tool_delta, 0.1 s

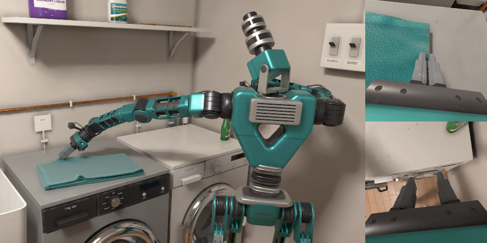R 321 399 1728, -30 88 36, 77 0 64, 42. L -533 575 1465, -70 66 -28, -43 -7 90, 6. Camera 627, 1 26 97, 100 -4 0

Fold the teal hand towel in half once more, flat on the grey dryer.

R500500500 L499501501500501500531
